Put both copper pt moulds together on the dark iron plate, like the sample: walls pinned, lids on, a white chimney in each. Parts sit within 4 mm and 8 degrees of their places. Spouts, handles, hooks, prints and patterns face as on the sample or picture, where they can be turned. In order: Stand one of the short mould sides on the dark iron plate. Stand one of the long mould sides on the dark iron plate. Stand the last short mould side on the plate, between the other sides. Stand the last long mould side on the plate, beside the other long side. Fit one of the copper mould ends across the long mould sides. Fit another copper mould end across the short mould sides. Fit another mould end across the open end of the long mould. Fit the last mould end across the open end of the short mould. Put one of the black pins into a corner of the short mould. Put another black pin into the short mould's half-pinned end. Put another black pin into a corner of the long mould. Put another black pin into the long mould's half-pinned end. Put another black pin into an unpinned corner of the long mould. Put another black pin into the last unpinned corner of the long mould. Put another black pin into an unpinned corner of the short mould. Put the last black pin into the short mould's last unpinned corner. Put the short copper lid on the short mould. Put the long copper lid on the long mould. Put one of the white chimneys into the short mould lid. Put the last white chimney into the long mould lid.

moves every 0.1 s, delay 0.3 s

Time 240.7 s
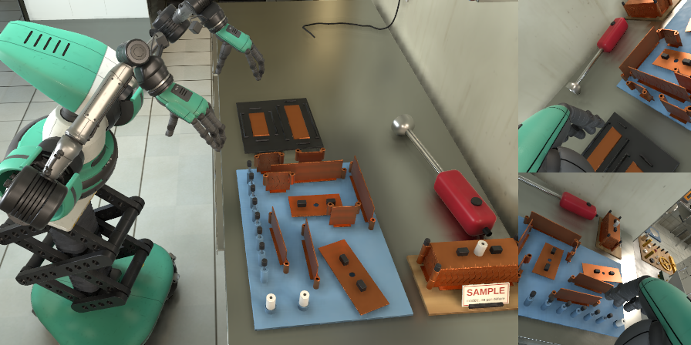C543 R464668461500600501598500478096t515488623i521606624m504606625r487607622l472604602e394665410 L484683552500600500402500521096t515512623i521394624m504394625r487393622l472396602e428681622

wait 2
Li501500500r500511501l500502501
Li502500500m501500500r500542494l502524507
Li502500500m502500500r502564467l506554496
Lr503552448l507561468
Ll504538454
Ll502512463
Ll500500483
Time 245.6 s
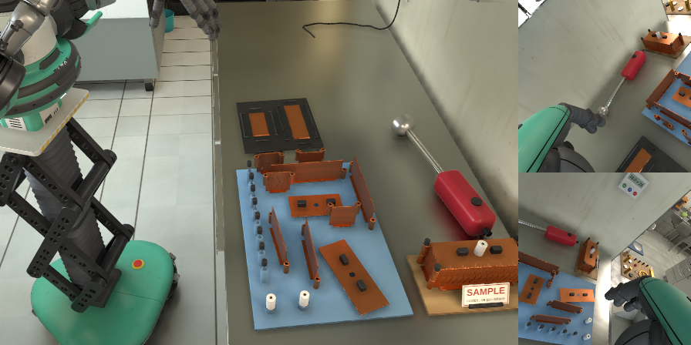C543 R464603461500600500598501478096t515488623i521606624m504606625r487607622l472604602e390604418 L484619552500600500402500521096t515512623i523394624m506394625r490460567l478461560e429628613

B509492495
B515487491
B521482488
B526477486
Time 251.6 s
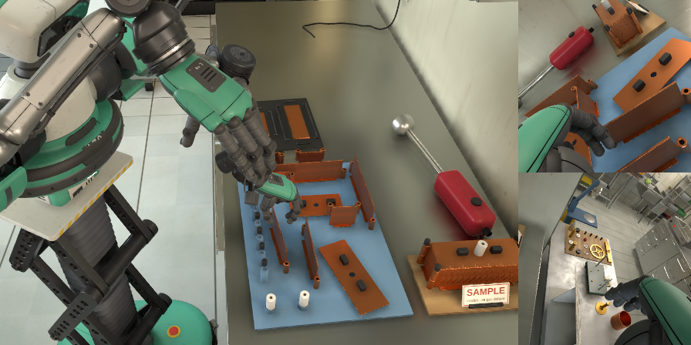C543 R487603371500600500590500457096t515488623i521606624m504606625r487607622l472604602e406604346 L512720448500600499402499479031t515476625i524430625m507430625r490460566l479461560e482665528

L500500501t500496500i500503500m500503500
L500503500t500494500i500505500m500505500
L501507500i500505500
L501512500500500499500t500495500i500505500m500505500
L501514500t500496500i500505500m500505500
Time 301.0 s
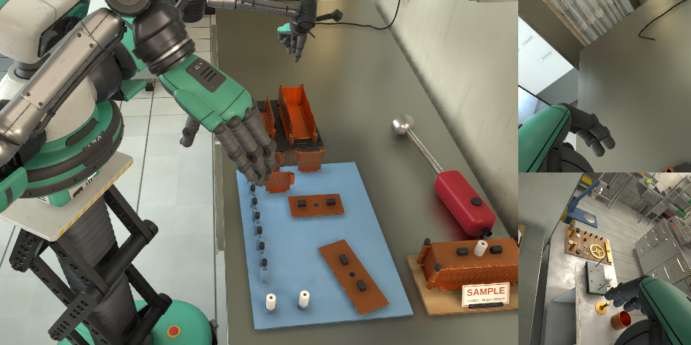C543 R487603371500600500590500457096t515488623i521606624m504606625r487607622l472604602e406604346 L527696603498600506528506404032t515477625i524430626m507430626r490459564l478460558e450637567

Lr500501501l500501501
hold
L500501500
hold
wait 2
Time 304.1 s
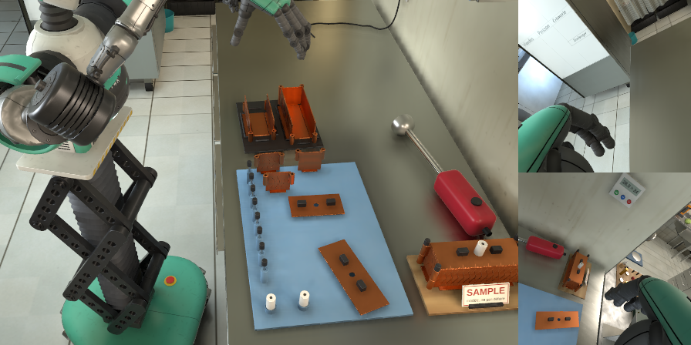C543 R502603445500600500598500482096t515488623i521606624m504606625r487607622l472604602e430604399 L480696679496600505552506415032t515477625i524430626m507430626r490460566l478461560e415637624

hold
L500500500
L503502497499502500500
L509504491496506501500
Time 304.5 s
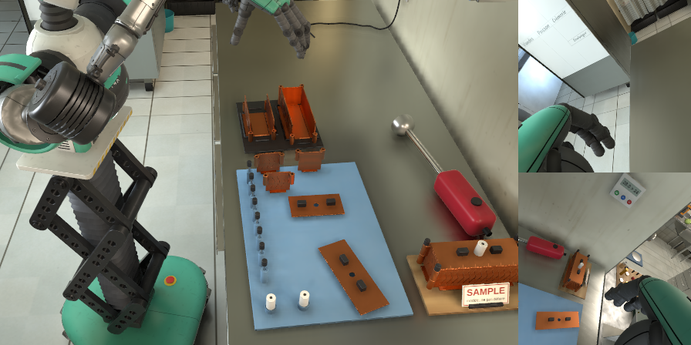C543 R502603445500600500598500482096t515488623i521606624m504606625r487607622l472604602e430604399 L480696679496600505552507415032t515477625i524430626m507430626r490460566l478461560e415637624

L516507482493512503500
L523510472490518504500
L530514461488524504500
L535515452485530505500
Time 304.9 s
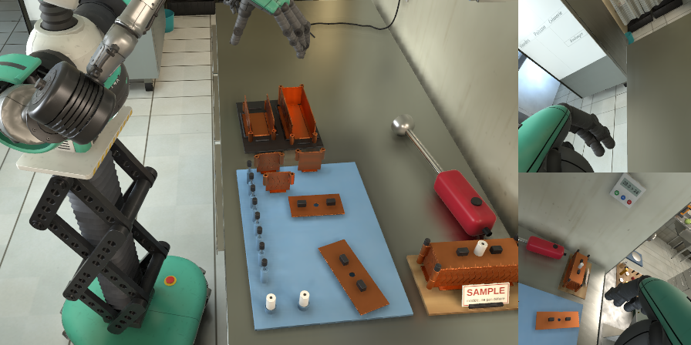C543 R502603445500600500598500482096t515488623i521606624m504606625r487607622l472604602e430604399 L482697677495600502547504412032t515477625i524430626m507430626r490460566l478461560e417638624

L538516443484536506500
L539515434483541506500
L538513425482545505500
L536510418482549504500
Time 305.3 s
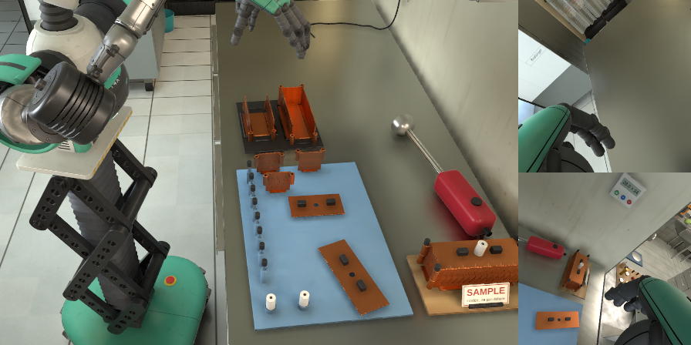C543 R502603445500600500598500482096t515488623i521606624m504606625r487607622l472604602e430604399 L495703659486598487511488401032t515477625i524430626m507430626r490460566l478461560e421640623

L532507413483553503500
L528504407484556501500
L522501402485558499500
L515499399485559497500e522509489
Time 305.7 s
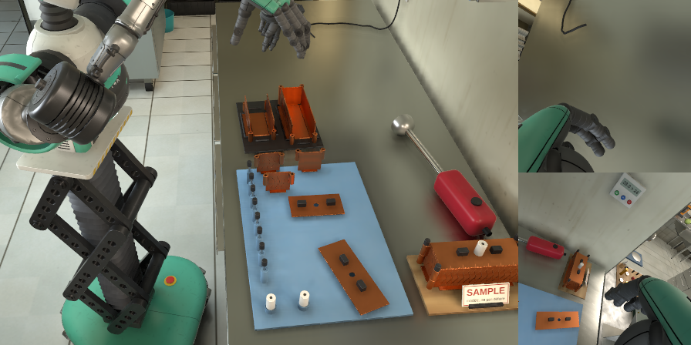C543 R502603445500600500598500482096t515488623i521606624m504606625r487607622l472604602e430604399 L509708626466592480450464422032t515477625i524430626m507430626r490460566l478461560e429644620

L508496400486559495500e522507488
L502492404487557492500
L496489409487555490500
L490487415488551489500
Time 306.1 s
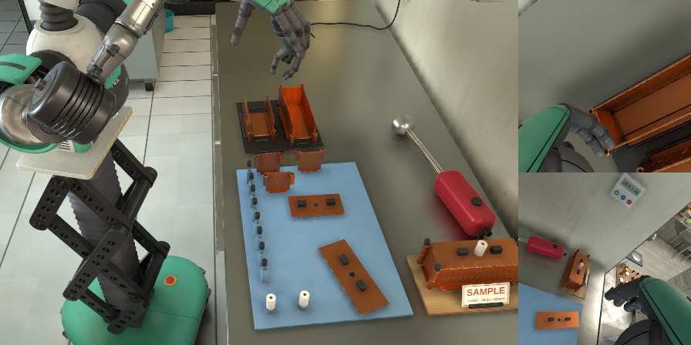C543 R502603445500600500598500482096t515488623i521606624m504606625r487607622l472604602e430604399 L517708586456590496411455494032t515477625i524430626m507430626r490460566l478461560e438648616

L487486422488546488500e516506488
L485485430489542487500e514504489
L484485440490537488500e513504489
L485485450491531489500
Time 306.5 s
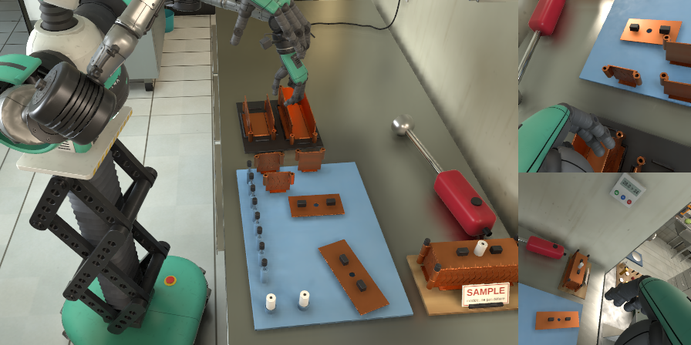C543 R502603445500600500598500482096t515488623i521606624m504606625r487607622l472604602e430604399 L515704549472595510430473566032t515477625i524430626m507430626r490460566l478461560e446652610

L486487459492525490500
L488491469493519492500
L491493480495512495500
L495496489497507497500
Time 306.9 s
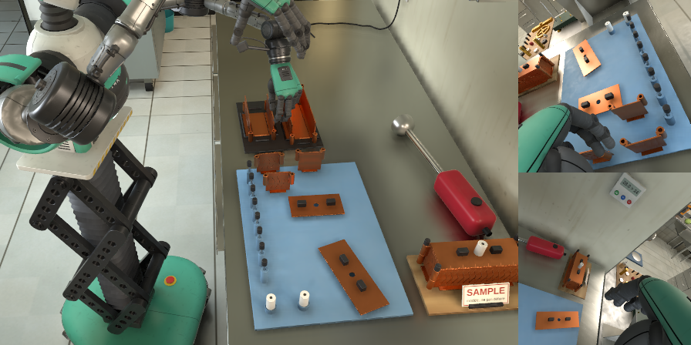C543 R502603445500600500598500482096t515488623i521606624m504606625r487607622l472604602e430604399 L509698525493600506469492595032t515477625i524430626m507430626r490460566l478461560e451654606

L498499496
hold
hold
hold
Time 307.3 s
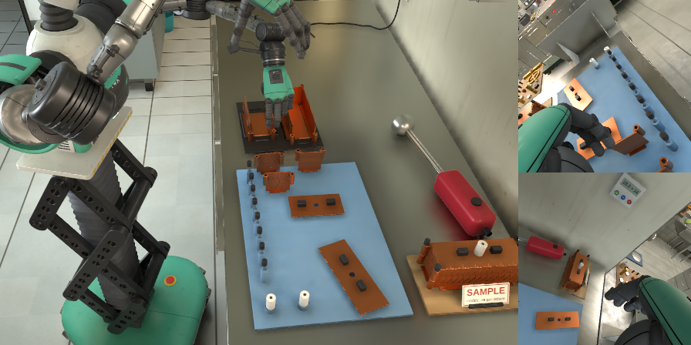C543 R502603445500600500598500482096t515488623i521606624m504606625r487607622l472604602e430604399 L506696517501600501485500599032t515477625i524430626m507430626r490460566l478461560e452655605

hold
L500499501
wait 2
L500501500
L499509500
L499518500500500501500
L499527501
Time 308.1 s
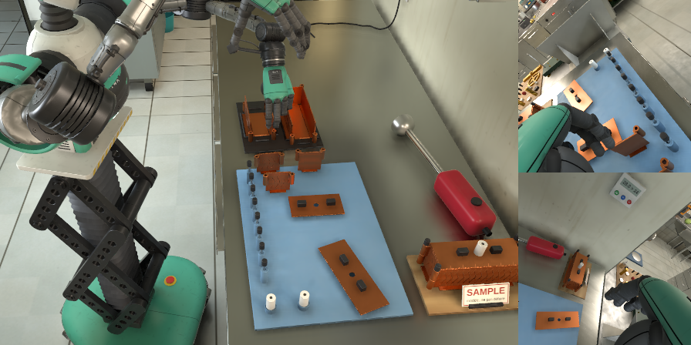C543 R502603445500600500598500482096t515488623i521606624m504606625r487607622l472604602e430604399 L506696517501600500485500599032t515477625i524430626m507430626r490460566l478461560e451655605

L499532501
L498535500e498507499
L498534500500500500500
L499529500
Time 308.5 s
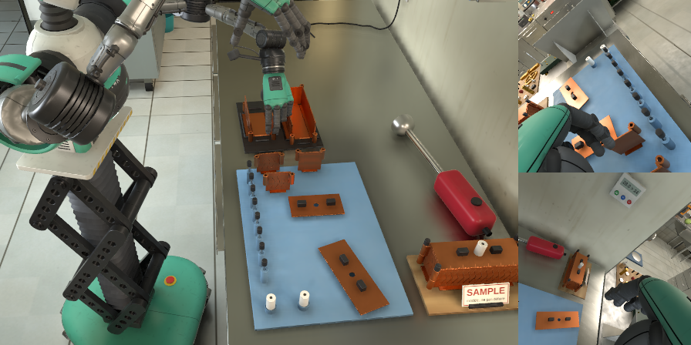C543 R502603445500600500598500482096t515488623i521606624m504606625r487607622l472604602e430604399 L506704517500600501485499599032t515477625i524430626m507430626r490460566l478461560e451658605

L499523500
L500512500
hold
L499500500
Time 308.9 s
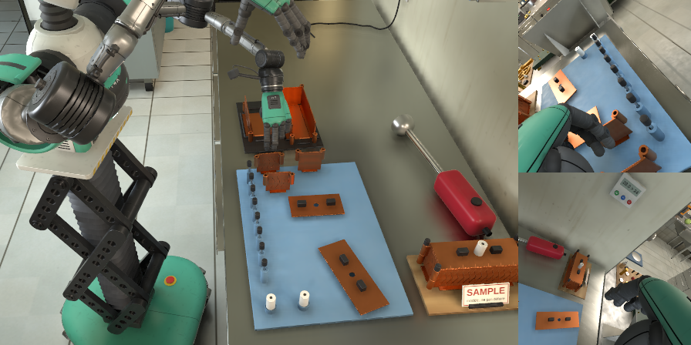C543 R502603445500600500598500482096t515488623i521606624m504606625r487607622l472604602e430604399 L506718517500600500485500599032t515477625i524430626m507430626r490460566l478461560e450661604

hold
L500500501t500496500i500505500m500504500
L500503501t500494500i500507500m500506500
L500507500t500494500i500507500m500506500
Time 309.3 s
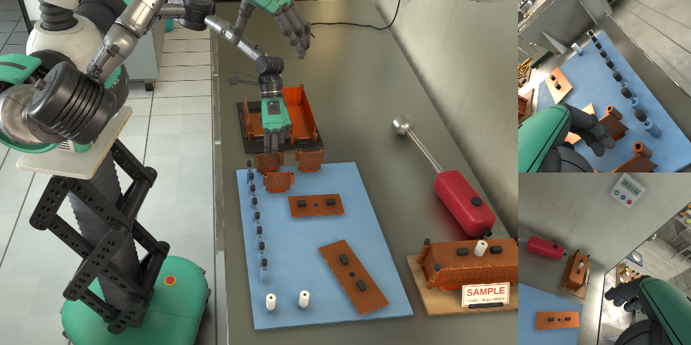C543 R502603445500600500598500482096t515488623i521606624m504606625r487607622l472604602e430604399 L506720517500600500485500599032t515477625i524430626m507430626r490460566l478461560e450662604

L500512500t500495500i500507500m500506500
L500514500t500495500i500507500m500506500
L500515500t500495500i499507500m500506500
L500513500t500495499i499508499m500506499
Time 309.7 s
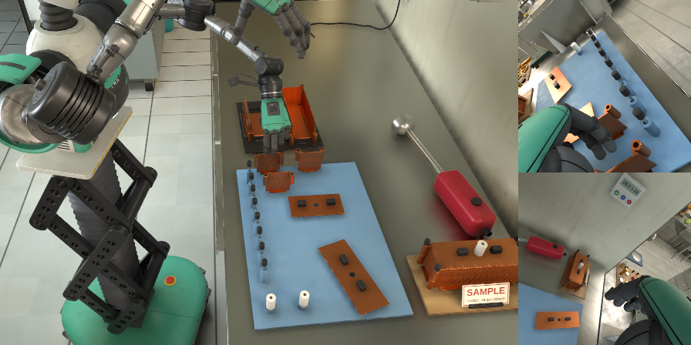C543 R502603445500600500598500482096t515488623i521606624m504606625r487607622l472604602e430604399 L506722517500600500485500599020t515471625i524437626m507436626r490460566l478461560e450663603

L500510500t500495499i500508499m500506499
L500507500t500495500m500506500
Lm500505500
Lt500500499m500500499
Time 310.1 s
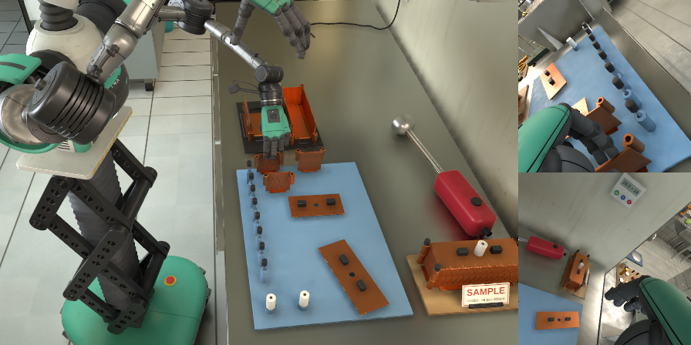C543 R502603445500600500598500482096t515488623i521606624m504606625r487607622l472604602e430604399 L506728517500600500485500599006t515465624i524445626m507443625r490460566l478461560e450665602

Lt501495498i498503499m499501498r500499499l501499499
Lt501490496i498505498m499503497r500500497l501500497
Lt501489496
Lt501489496i499506497m500505498r500500497l501500497
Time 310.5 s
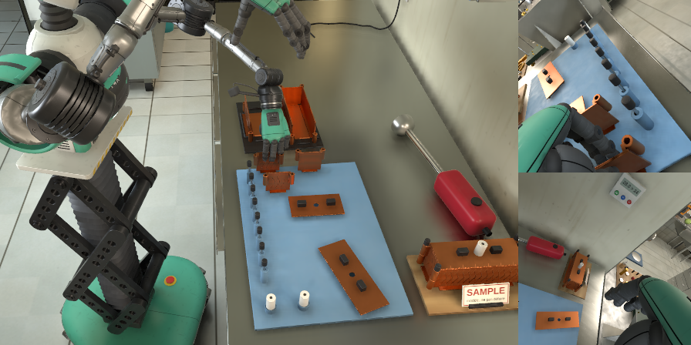C543 R502603445500600500598500482096t515488623i521606624m504606625r487607622l472604602e430604399 L506729517500600500485500599001t515464624i524449626m507447625r490460566l478461560e450665602

Li499506498r500500497l501500497
Lr500500497
L500497500r500500497l500500498
L500495500r500500497l500500498
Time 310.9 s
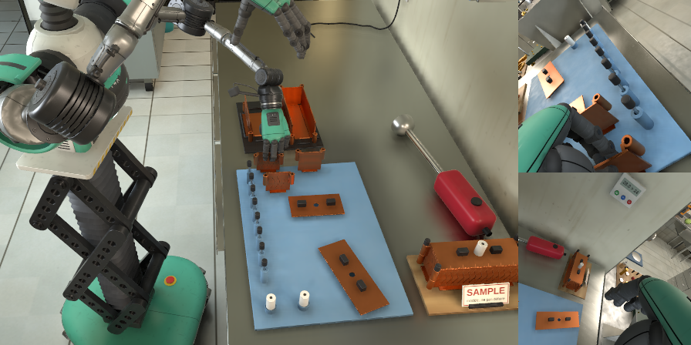C543 R502603445500600500598500482096t515488623i521606624m504606625r487607622l472604602e430604399 L506729517500600500485500599000t515462623i524449625m506447624r490460563l479461556e450665602

L500489501
L499483503r500499498l500499498
L498475514499500500500
L496470527498501500500
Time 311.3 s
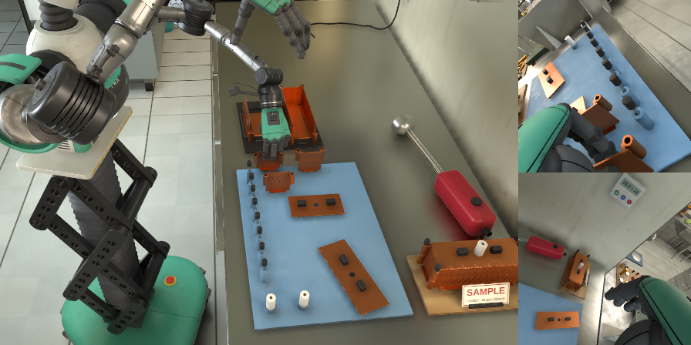C543 R502603445500600500598500482096t515488623i521606624m504606625r487607622l472604602e430604399 L506728517500600500485500599000t515462623i524450625m507447625r490460559l479461554e450664603

L495468543497501500500t502490497r499499499l500499499
L493469554497501500500
L493474556497500500500
L494480551497501500500r500499499l500499499
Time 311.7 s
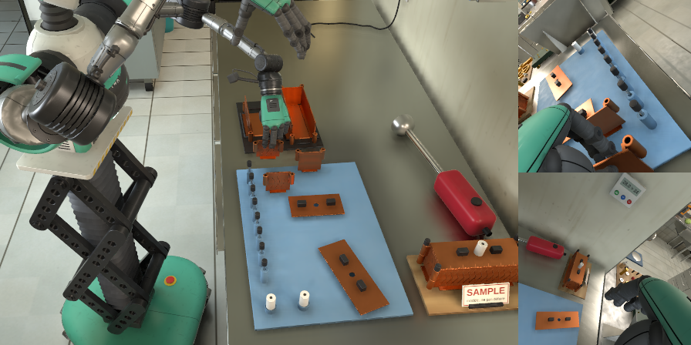C543 R502603445500600501598500482096t515488623i521606624m504606625r487607622l472604602e430604399 L505717525500600499485502599000t515462623i524450625m507447625r491459558l479460552e443658610

L495491540497501500500
L497501527
L499514514
L500523505500500501500
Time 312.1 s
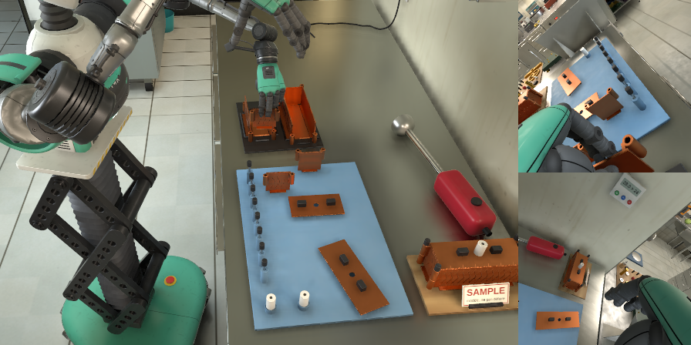C543 R502603445500600500598500482096t515488623i521606624m504606625r487607622l472604602e430604399 L502707547502600494486506599000t515462624i524450625m507447625r490458557l478459551e431649619

L500524501
L500517500
L499509500
hold
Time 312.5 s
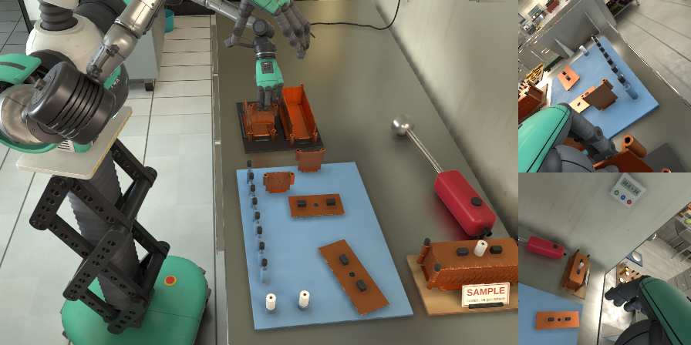C543 R502603445500600500598500482096t515488623i521606624m504606625r487607622l472604602e430604399 L502714552501600493487507599000t515462624i524450625m507447625r490458556l478458551e431650619

hold
hold
hold
hold
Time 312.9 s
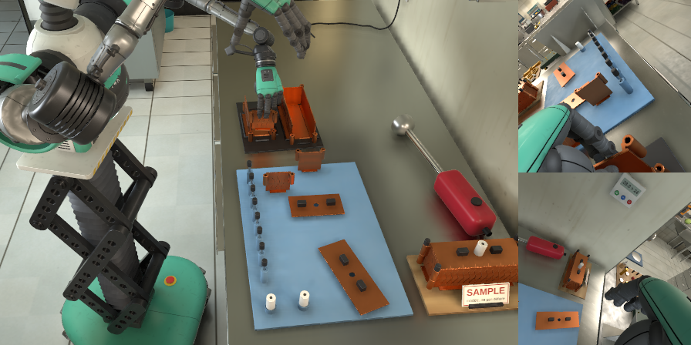C543 R502603445500600500598500482096t515488623i521606624m504606625r487607622l472604602e430604399 L502718552501600493487507599000t515462624i524450625m507447625r490458556l478458551e431651619

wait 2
L500499499
Li497506497m499504498r500499499
hold
L500499500
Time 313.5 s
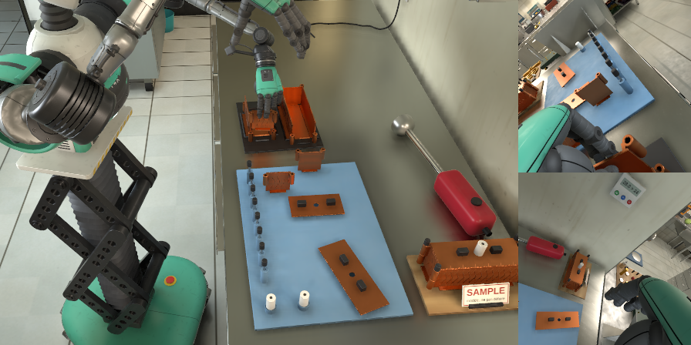C543 R502603445500600500598500482096t515488623i521606624m504606625r487607622l472604602e430604399 L502718552501600493486507599000t515462624i524450625m507447625r490458556l478458551e431651619

L500500501499501500500
L501503503497503500500
L501505506497503501500
L500504507498502501500
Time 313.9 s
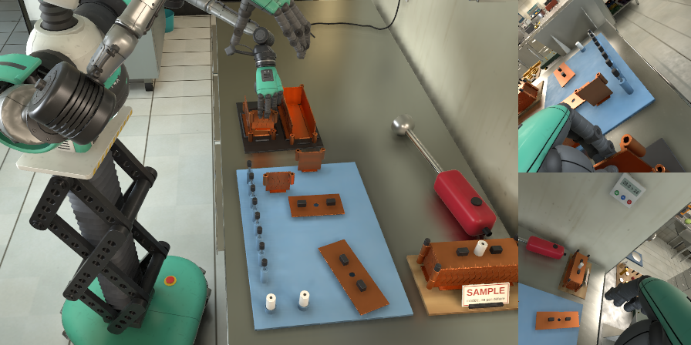C543 R502603445500600500598500482096t515488623i521606624m504606625r487607622l472604602e430604399 L502718552501600492487508599000t515462624i523449625m506447625r490457555l478458551e431651619

L498502506
L496501504500499500500
L496500502501495500500
L497500501501489500500
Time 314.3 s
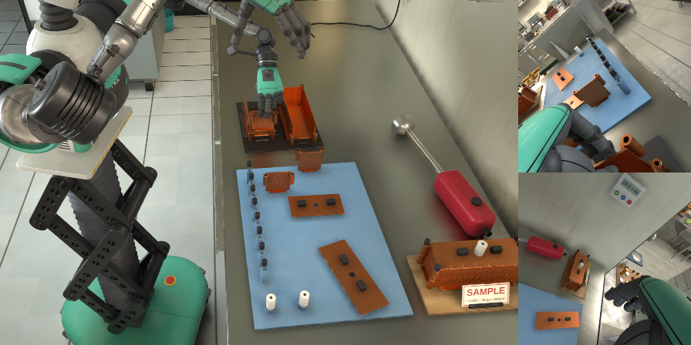C543 R502603445500600500598500482096t515488623i521606624m504606625r487607622l472604602e430604399 L502719555499599489490511599000t515462624i523449625m506447625r490457555l478458551e431652619

L499500501503488500500
L501502499505492500500
L502504497505496501500
L502507498
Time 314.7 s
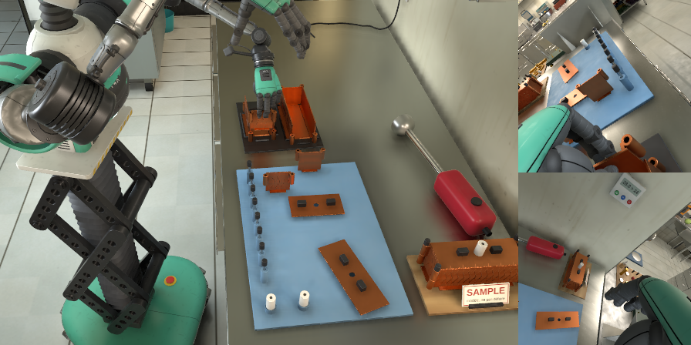C543 R502603445500600500598500482096t515488623i521606624m504606625r487607622l472604602e430604399 L501720555501600491478509597000t515462624i523449625m506447625r490457555l478458551e428649620

L501510501499500499500
L500514503496500499500
L499515503494500499500
L499512502494500499500
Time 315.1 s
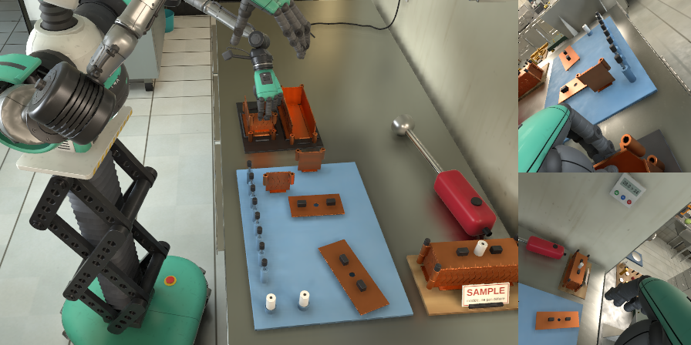C543 R502603445500600500598500482096t515488623i521606624m504606625r487607622l472604602e430604399 L502723555500600495475505597000t515462624i523449625m506447625r490457555l478458551e429650620

L499509502
L500506501
L500503500
hold
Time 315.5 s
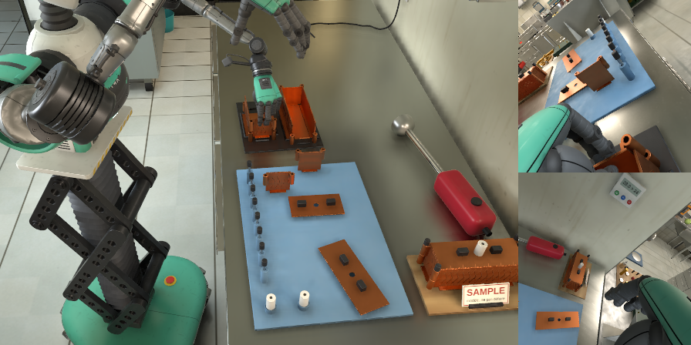C543 R502603445500600500598500482096t515488623i521606624m504606625r487607622l472604602e430604399 L502728556501599488475512596000t515462624i523449625m506447625r490457555l478458551e429652620

Lt501490497i499506498m500503499
hold
hold
L500500500t500495498i499503499m500502499
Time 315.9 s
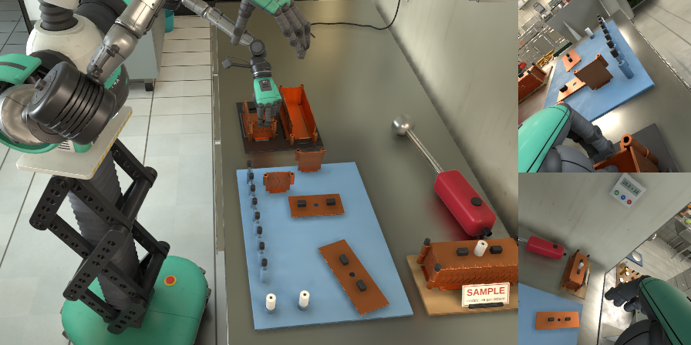C543 R502603445500600500598500482096t515488623i521606624m504606625r487607622l472604602e430604399 L502729556501599488475512596000t515462624i523449625m506447625r490457555l478458551e429652619

L500501500t501500500i499500500m500501500
L500500500t500501500i500499500m500499500
L500497500t500502500i500498500m500498500
L499491500t500502500i500498500m500497500
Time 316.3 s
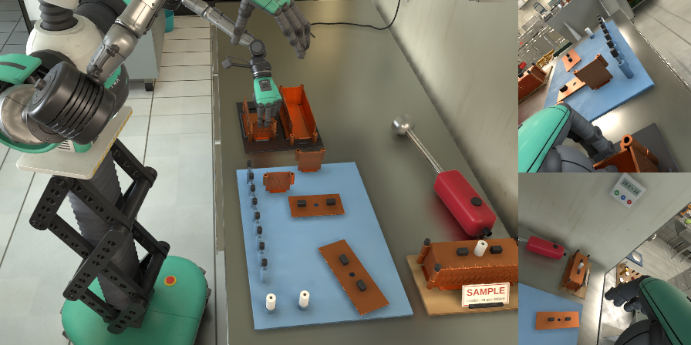C543 R502603445500600500598500482096t515488623i521606624m504606625r487607622l472604602e430604399 L502729556501599488475512596000t514463624i523449626m506447625r490457555l478458551e429652619

L500483500t500503500i500497500m500497500
L500474499t500508500i500488500m500491500r500501504l500501503
L501469496t500512500i501483500m500487500
L502473485501501500500t501509500i501487500r500502507l501502506
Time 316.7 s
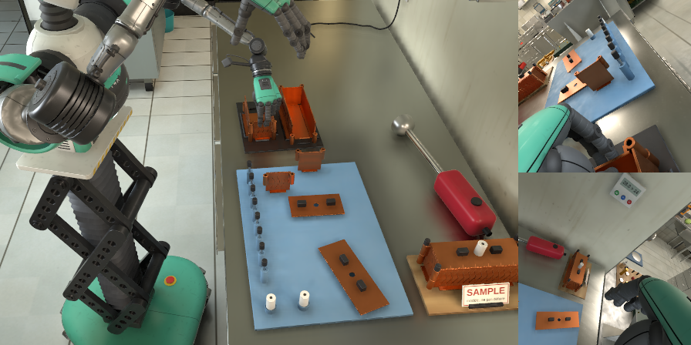C543 R502603445500600500598500482096t515488623i521606624m504606625r487607622l472604602e430604399 L502726556501599488475512596005t514465624i523446626m506444625r490457555l478458551e428651620

L505479471501503500500r500501504l500501503e513502495
L509486454502504501500i500498500e526513487
L513491441504505501500m500499500r500500502l500500502
L513498433504506501500
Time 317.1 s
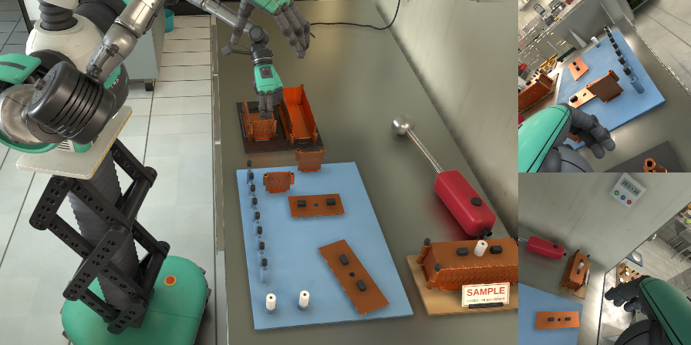C543 R502603445500600500598500482096t515488623i521606624m504606625r487607622l472604602e430604399 L502715550501599489477511597030t515476624i524431626m506431625r490459562l478460556e430649620

L513501432504506500500r500500502
L512503433504506499500r500500502l501500502
L511505436504505499500e540514456
L509508445503504499500e533509458
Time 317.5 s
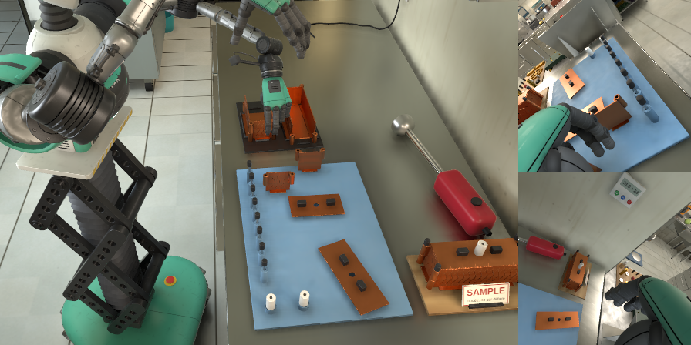C543 R502603445500600500598500482096t515488623i521606624m504606625r487607622l472604602e430604399 L508713524499600494484505599031t515476624i524430626m506430625r490459564l478460558e447659608

L508511457502504499500
L505512474
L502511489500501500500
L500507498
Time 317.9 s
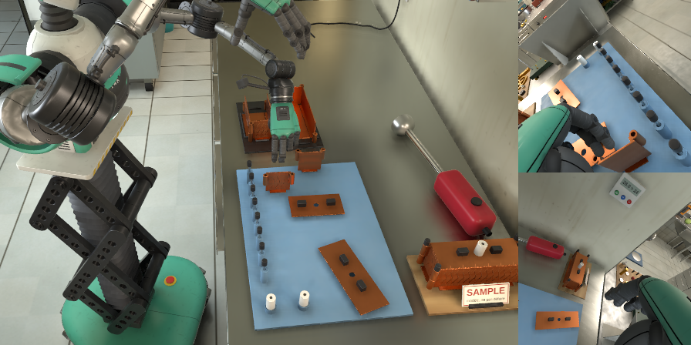C543 R502603445500600500598500482096t515488623i521606624m504606625r487607622l472604602e430604399 L512717500499600500491500600031t515476624i524430626m506430625r490459565l479460559e460664590

hold
hold
hold
L500503500t500498501i500504500m500503500
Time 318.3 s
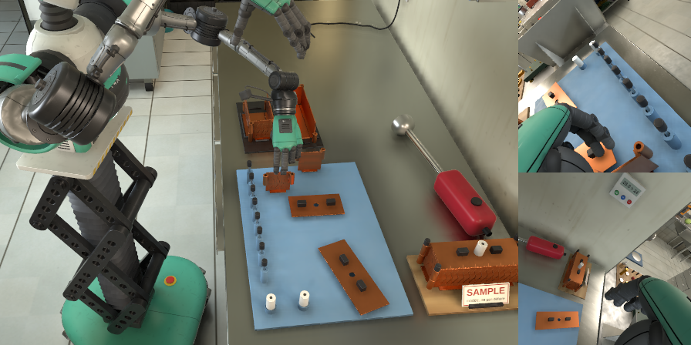C543 R502603445500600500598500482096t515488623i521606624m504606625r487607622l472604602e430604399 L512720497499600500492500600031t515476624i524430626m506430625r490459566l479460559e462666587

L500508500501500499500t500496501i500506500m500505500
L500512500t500496500i500506500m500505500
L500514500t500494500i500506500m500505500
L500515500t500494500i500506500m500505500
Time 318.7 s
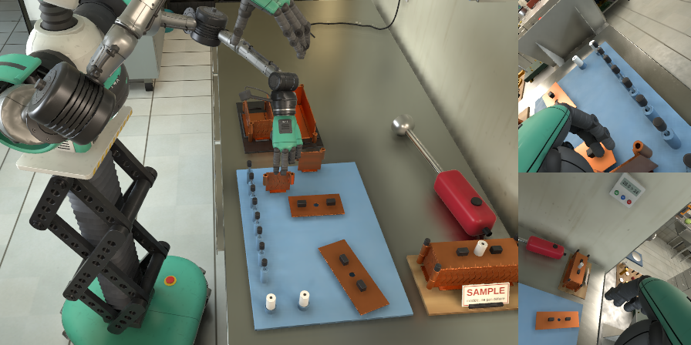C543 R502603445500600500598500482096t515488623i521606624m504606625r487607622l472604602e430604399 L512721497500600500492500600027t515475625i524433626m506433625r490459566l479460559e462666587

L500514500i500506500m500505500
L499510500t500495500i500506500m500505500
L499506500t500494500i500506500m500505500
L500503500t500494500i500507500m500505500
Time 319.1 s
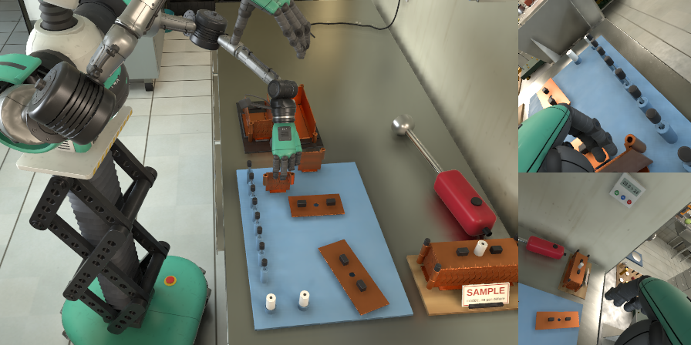C543 R502603445500600500598500482096t515488623i521606624m504606625r487607622l472604602e430604399 L512727498500600501492499600013t515468625i524441626m506439625r490459566l479460559e461668586

Lt500494500m500505500
Lt500494500i500504499m500505500
Lt500497498i499504498m500501499
Lt500492497i499506498m500502498r500500499l500500499
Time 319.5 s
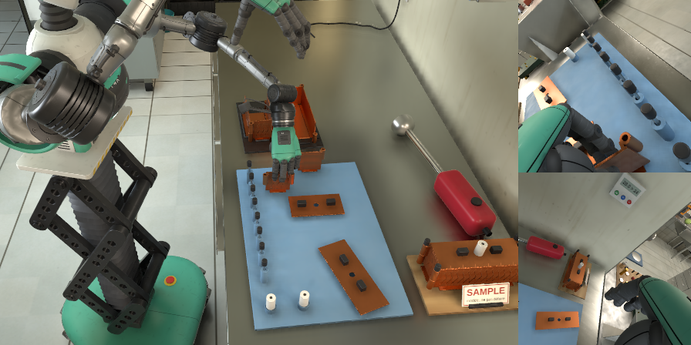C543 R502603445500600500598500482096t515488623i521606624m504606625r487607622l472604602e430604399 L512729497500600501492499600002t515462625i524447627m506445626r490459566l479460559e461669585

Lt501487495i498508497m500504497r500500497l500500497
Lm500505497
L500499500t502486495m500506497r500500497
Lr500500497l501499498
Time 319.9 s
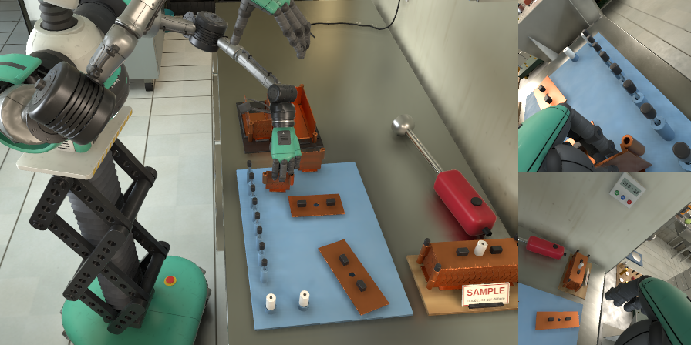C543 R502603445500600500598500482096t515488623i521606624m504606625r487607622l472604602e430604399 L512729497500600501492499600000t515461625i524449626m506446625r490459564l479460558e461669585

Lm499505498l501499498
L500497500r500500497l501499498
L500494500l500500498
L500489500m499506497r500499497l500500498
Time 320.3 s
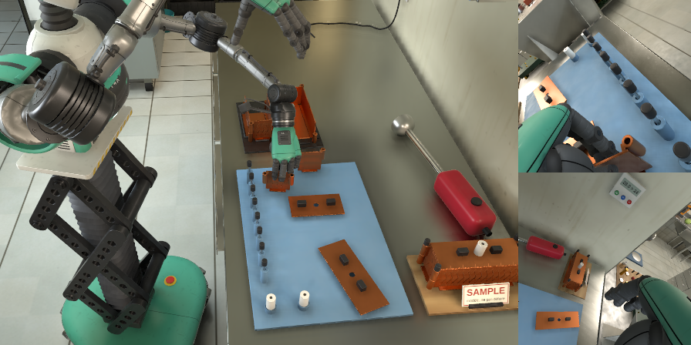C543 R502603445500600500598500482096t515488623i521606624m504606625r487607622l472604602e430604399 L512729498500600501492499600000t515461624i524449626m507446625r490459561l479460555e461669585

L500483501
L502473506l500499498
L505466514r499499498
L511464527499499500500e497483517
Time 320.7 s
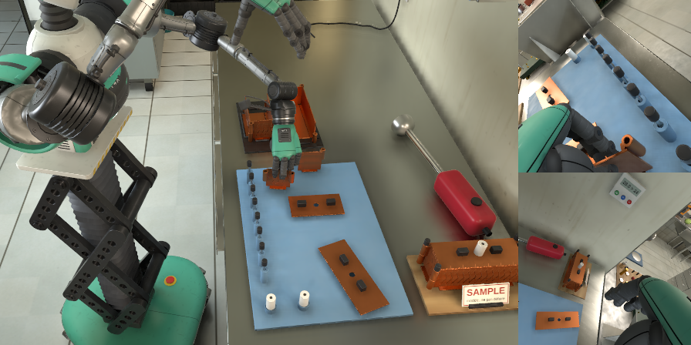C543 R502603445500600500598500482096t515488623i521606624m504606625r487607622l472604602e430604399 L513725498500600500492500600000t515461624i524449626m506446625r491459558l479459553e461668586

L516467539498499500500e493483521
L520474550497498501500e489486522
L523481556497498501500
L524487559498498500500
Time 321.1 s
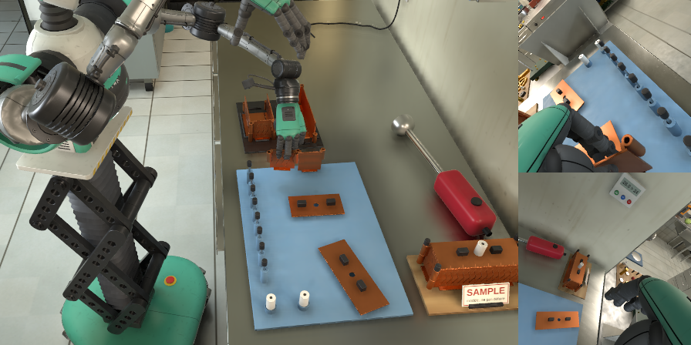C543 R502603445500600501598500482096t515488623i521606624m504606625r487607622l472604602e430604399 L517711508501600499491501600000t515461624i524449626m506446625r490458556l478458551e460662593

L524492559498498500500
L523496555498498500500
L520501549498499500500
L515506537499499499500t503487495i497508497r500499500
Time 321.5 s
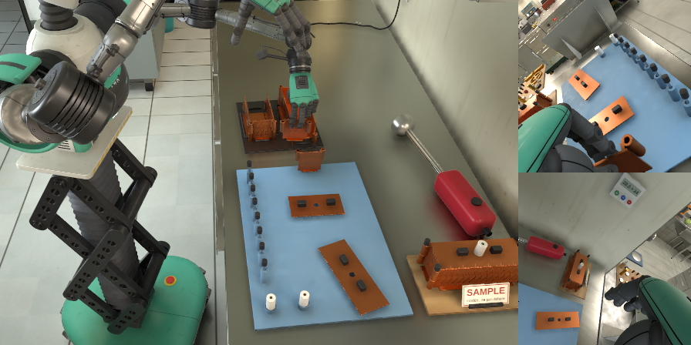C543 R502603445500600500598500482096t515488623i521606624m504606625r487607622l472604602e430604399 L527705532501600495488505599000t515461624i524449626m506446625r490458556l478458551e455658600

L510512524
L505520512e501503498
L501526504e501505497
L500523500500500500500
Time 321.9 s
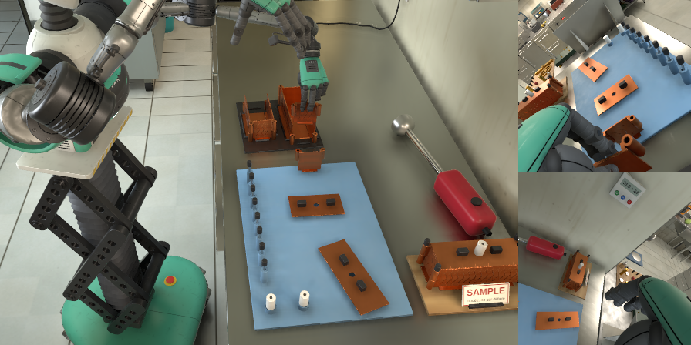C543 R502603445500600500598500482096t515488623i521606624m504606625r487607622l472604602e430604399 L534707548501600493487507599000t515461624i524449626m506446625r490457556l478458551e454659601

L499516499
L500508500
hold
hold
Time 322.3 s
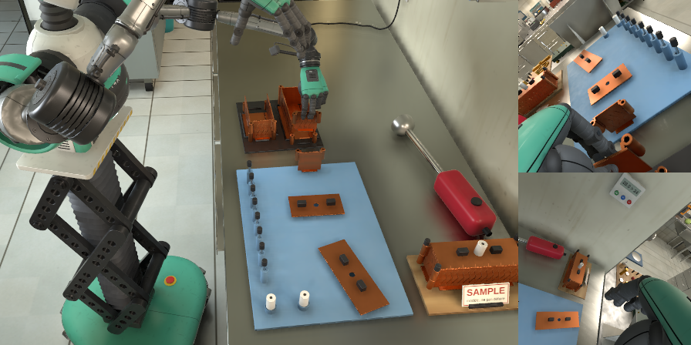C543 R502603445500600500598500482096t515488623i521606624m504606625r487607622l472604602e430604399 L534717549501600493487507599000t515461624i524449626m506446625r490457556l478458551e454661599

hold
L500501502500502501500
L500504505499504503500
L500504507
